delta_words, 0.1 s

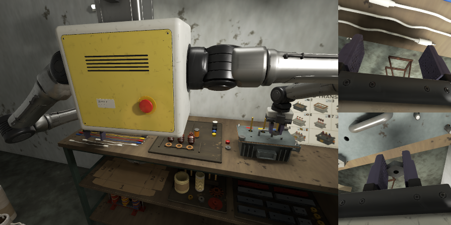R 478 398 695, 0 100 0, 92 0 -38, 27. L -463 513 886, 0 100 0, 98 0 -22, 94. Base. Camera 573, -1 38 92, 100 4 0

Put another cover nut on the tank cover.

R right 51 near 7 cw 5 close 26 L right 0 B500500500
